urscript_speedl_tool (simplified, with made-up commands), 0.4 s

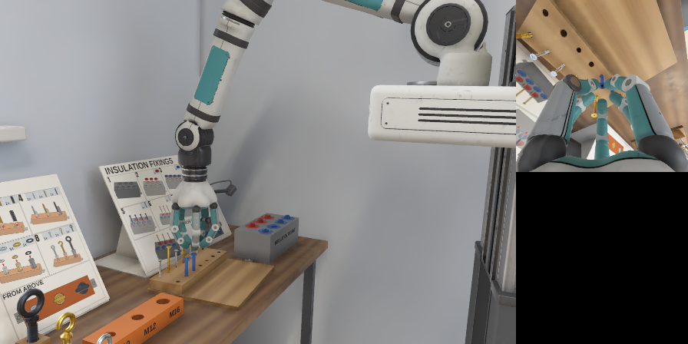R -142 328 995, 0 100 0, -39 0 -92, 25, tips 0 -21 147, 20 -7 147, 12 17 147, -12 16 147, -20 -6 147. Base. Camera 432, 0 15 99, 100 -3 0

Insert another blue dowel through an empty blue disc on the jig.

speedl(in_tool([0.001, -0.002, 0.057, 0.00, 0.00, 0.00]), a=5)
rq_move(215)
set_thumb([0.000, 0.000, 0.000])
set_index([0.000, 0.000, 0.000])
set_middle([0.000, 0.000, 0.000])
set_ring([0.000, 0.000, 0.000])
set_little([0.000, 0.000, 0.000])
set_base([0.000, 0.000, 0.000])
